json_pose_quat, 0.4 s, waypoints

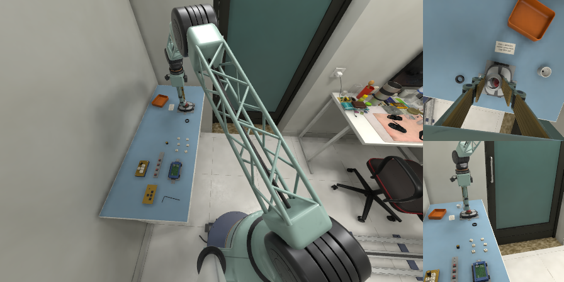R 931 490 97, 1 1 -100, 100 8 1, 50. Camera 51 214 845, 56 3 -83, 5 -100 0
{"arm": {"position": [0.931, 0.490, 0.097], "rotation": [0.000, -0.679, -0.734, -0.005], "gripper": 0.050}}

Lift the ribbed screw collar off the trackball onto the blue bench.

{"arm": {"position": [0.839, 0.543, 0.080], "rotation": [-0.002, -0.812, -0.583, 0.000], "gripper": 0.041}}
